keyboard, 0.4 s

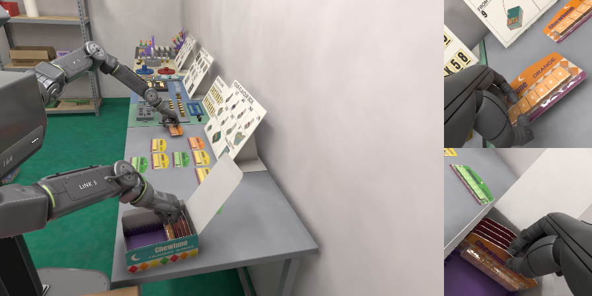R -111 556 573, 11 99 -1, 93 -10 35, 0, tips 13 33 105, 21 45 106, 6 45 105, -8 36 47, -19 35 42. L -222 630 1314, 1 100 0, -96 1 -29, 8, tips 15 -23 91, 15 -51 92, 5 -36 58, -8 -33 52, -17 -33 47. Base. Camera 643, 3 49 87, 100 -6 0

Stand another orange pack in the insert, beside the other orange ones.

R> a1 r12 w1 z12 thumb 0 -7 0 index 0 8 0 middle 0 8 0 ring 0 0 1 little 0 -1 2 L> d5 r61 s72 i3 e7 l8 x8 index 1 1 0 middle 0 0 -3 ring 0 0 -2 little 0 0 -2
